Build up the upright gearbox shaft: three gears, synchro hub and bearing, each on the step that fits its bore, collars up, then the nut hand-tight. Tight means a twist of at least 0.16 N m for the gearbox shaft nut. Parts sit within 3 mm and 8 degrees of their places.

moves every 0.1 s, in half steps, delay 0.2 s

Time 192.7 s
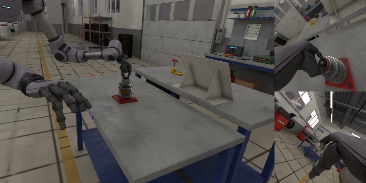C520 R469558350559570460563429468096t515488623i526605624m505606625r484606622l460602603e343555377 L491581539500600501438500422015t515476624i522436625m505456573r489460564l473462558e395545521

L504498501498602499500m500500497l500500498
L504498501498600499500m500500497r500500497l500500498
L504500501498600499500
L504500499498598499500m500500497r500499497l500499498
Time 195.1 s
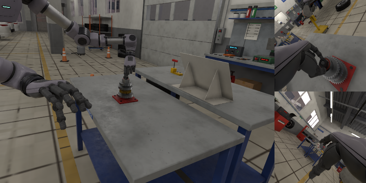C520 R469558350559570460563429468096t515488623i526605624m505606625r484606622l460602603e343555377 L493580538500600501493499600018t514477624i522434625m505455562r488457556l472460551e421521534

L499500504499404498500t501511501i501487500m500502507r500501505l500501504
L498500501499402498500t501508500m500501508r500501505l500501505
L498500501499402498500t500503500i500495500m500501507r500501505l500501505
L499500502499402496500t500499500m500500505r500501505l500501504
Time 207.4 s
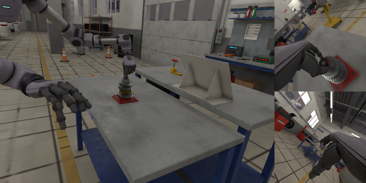C520 R469558350559570460563429468096t515488623i526605624m505606625r484606622l460602603e343555377 L493580538501600501470500595019t522478625i522433626m505455563r488457556l472459551e412523540

L500478500t495507499i501489500m500500506r500501505l500501504
L496466499t495508499i501489500m500500506r500501505l500501504
L487454493t496508500i501489500m500500506r500501505l500501505
L470446480t498509500i501490500m500501505r500501505
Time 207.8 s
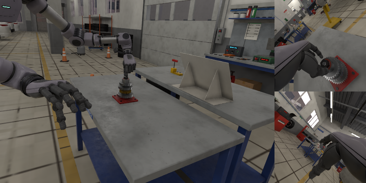C520 R469558350559570460563429468096t515488623i526605624m505606625r484606622l460602603e343555377 L493578538501600501470500595024t521482625i523429626m505456565r488457557l472460552e411523542

L456444470t499508500i501491500m500501504r500502504l500501504
L451448467t499506500r500501503l500501502
L451452465t499503500m500500501
L455462468l500501501
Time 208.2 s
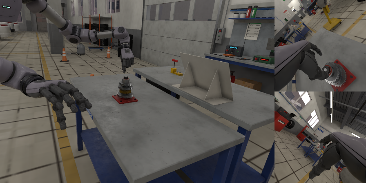C520 R469558350559570460563429468096t515488623i526605624m505606625r484606622l460602603e343555377 L489568535501600501470499595041t516492624i524416626m505456572r489459564l473461557e403519550

L460470471m500500501
L467484477
L475496483
L486508490
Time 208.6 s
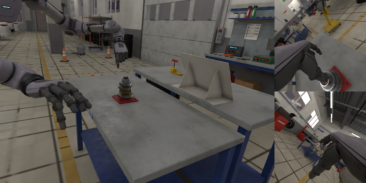C520 R469558350559570460563429468096t515488623i526605624m505606625r484606622l460602603e343555377 L479559528501600502470499595047t515496624i524412626m505457574r489460566l473462559e394507562

L495512497
hold
L500502500
hold
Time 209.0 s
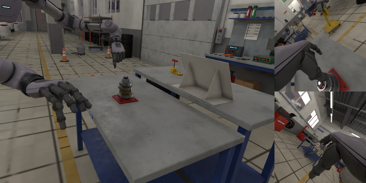C520 R469558350559570460563429468096t515488623i526605624m505606625r484606622l460602603e343555377 L475559525501600501470499595047t515496624i524412626m505457574r489460566l473463560e391503565

hold
hold
hold
hold
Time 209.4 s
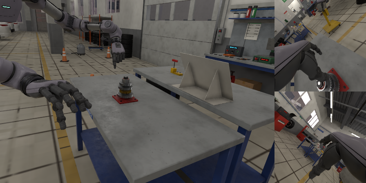C520 R469558350559570460563429468096t515488623i526605624m505606625r484606622l460602603e343555377 L475560525501600501470500595047t515496624i524412626m505457574r489460566l473463560e391503564

hold
hold
hold
hold
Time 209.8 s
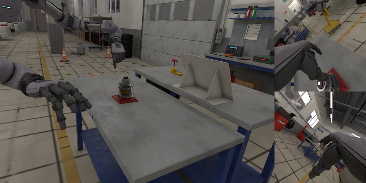C520 R469558350559570460563429468096t515488623i526605624m505606625r484606622l460602603e343555377 L475560525501600501470500595047t515496624i524412626m505457574r489460566l473463560e391503564

done
